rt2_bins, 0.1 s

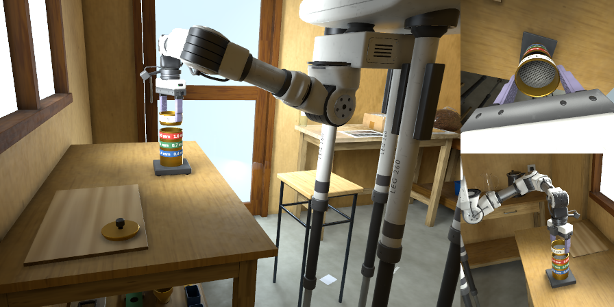R 592 -364 190, 0 0 -100, 38 -92 0, 77. Base. Camera 792 731 370, -34 -90 -27, -94 35 3

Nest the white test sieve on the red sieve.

0 128 129 123 128 128 128 103 128 128 128
